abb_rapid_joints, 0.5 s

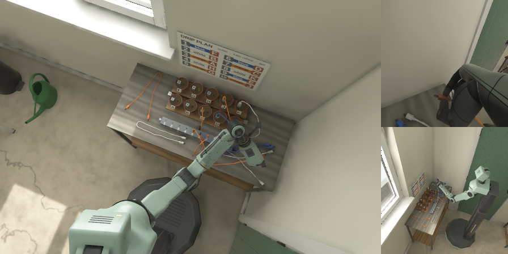R joints 24 28 84 -53 -104 108, 546 -405 116, 19 -41 -89, -78 -62 12, 1, tips 22 40 128, 25 67 131, 8 54 76, -13 52 68. Torso joints 594. Base. Camera 231 -148 1519, 22 10 -97, 38 -92 0
MoveAbsJ [23.6,27.6,84.1,-52.7,-104.3,108.1], vmax, fine, tool0;
g_MoveTo 1.0;
Set_thumb [22.1,40.3,128.2];
Set_index [24.6,66.9,130.6];
Set_middle [8.2,53.9,75.9];
Set_ring [-13.3,52.0,67.6];
Set_torso [593.9];
Set_base [0.0,0.0,0.0];

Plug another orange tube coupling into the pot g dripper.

MoveAbsJ [17.5,26.9,98.6,-65.2,-100.7,87.6], vmax, fine, tool0;
g_MoveTo 0.0;
Set_thumb [22.8,49.0,124.8];
Set_index [26.2,58.3,125.7];
Set_middle [8.3,53.9,75.8];
Set_ring [-13.3,51.4,67.5];
